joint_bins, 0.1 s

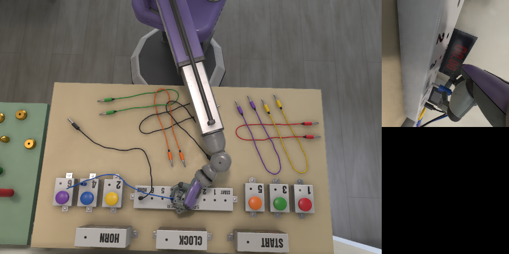R joints -40 83 215 -76 -64 12, 762 325 77, 41 -85 -33, 90 44 0, 0, tips 18 36 105, 19 57 103, 7 32 69, -8 29 63, -17 31 55. Torso joints 528. Base. Camera 718 388 1120, -21 -9 -97, -38 92 0

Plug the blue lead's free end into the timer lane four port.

128 127 128 128 128 129 1 128 128 128 128 128 128 128 128 128 128 128 128 128 128 128 128 128 128 128
